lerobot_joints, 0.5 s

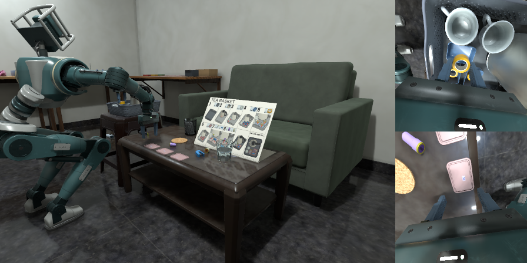R joints 65 91 -90 113 -100 67 125, 324 -443 462, 0 0 -100, -98 18 0, 73. L joints 86 15 -80 70 83 -97 -44, 543 60 601, 0 0 -100, 99 -15 0, 38. Torso joints 19. Base. Camera -555 -1354 817, 81 53 -26, 55 -84 -1
{"right_j1.pos": 65.2, "right_j2.pos": 90.9, "right_j3.pos": -89.7, "right_j4.pos": 113.3, "right_j5.pos": -99.8, "right_j6.pos": 67.2, "right_j7.pos": 124.9, "right_grip.pos": 67, "left_j1.pos": 85.8, "left_j2.pos": 15.2, "left_j3.pos": -80.1, "left_j4.pos": 70.4, "left_j5.pos": 83.2, "left_j6.pos": -96.8, "left_j7.pos": -44.0, "left_grip.pos": 35, "t1.pos": 19.4, "forward.pos": 0.0, "left.pos": 0.0, "turn_left.pos": 0.0}

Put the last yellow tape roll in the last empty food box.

{"right_j1.pos": 62.0, "right_j2.pos": 91.2, "right_j3.pos": -92.0, "right_j4.pos": 109.6, "right_j5.pos": -100.5, "right_j6.pos": 61.3, "right_j7.pos": 124.0, "right_grip.pos": 67, "left_j1.pos": 85.8, "left_j2.pos": 15.2, "left_j3.pos": -80.1, "left_j4.pos": 70.4, "left_j5.pos": 83.2, "left_j6.pos": -96.8, "left_j7.pos": -44.0, "left_grip.pos": 32, "t1.pos": 19.5, "forward.pos": 0.0, "left.pos": 0.0, "turn_left.pos": 0.0}
